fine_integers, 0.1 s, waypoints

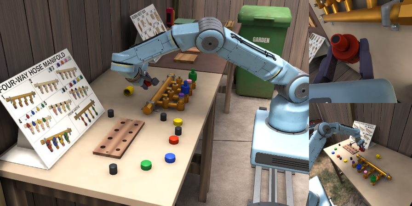R 634 76 107, -22 -65 -72, 2 74 -67, 37. Camera 204 1311 662, 27 -86 -44, -95 -30 0
63418,7626,10742,-1525,-27425,10573,3657

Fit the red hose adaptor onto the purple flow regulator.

54190,6055,11635,5506,-23233,9461,2696
